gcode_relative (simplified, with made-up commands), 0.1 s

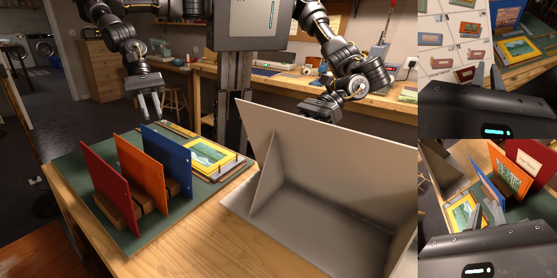R 551 -436 172, 74 21 -64, 23 -97 -6, 25. L 665 -67 136, 20 -86 -48, -98 -14 -15, 15. Base. Camera 1156 -391 413, -86 17 -48, 19 98 0

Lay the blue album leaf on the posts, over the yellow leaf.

T1 G91 G1 X-5.8 Y-12.8 Z2.9 A-0.1 B-1.1 C4.1 S24.7
